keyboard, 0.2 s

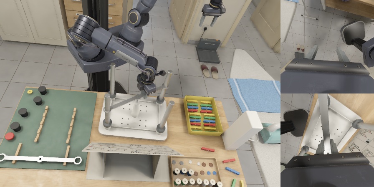R 130 859 655, 2 100 2, 51 1 -86, 19. L 505 679 1108, 0 100 0, -99 0 -13, 65. Base. Camera 1061, 10 79 61, 99 -13 0

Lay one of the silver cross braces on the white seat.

R> f13 x12
